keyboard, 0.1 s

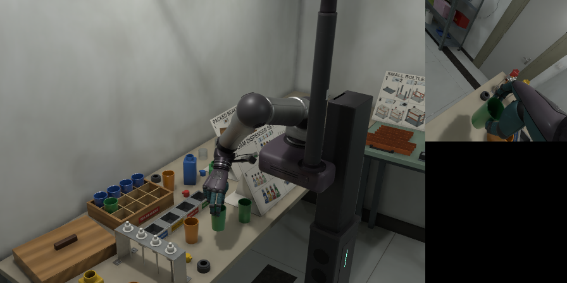R 18 878 1295, -6 98 -20, -30 -21 -93, 46, tips 15 15 124, 24 76 125, 6 76 125, -10 42 56, -22 41 51. Base. Camera 1026, 0 43 90, 100 0 0

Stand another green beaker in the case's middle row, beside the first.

> a16 r12 w8 e2 x14
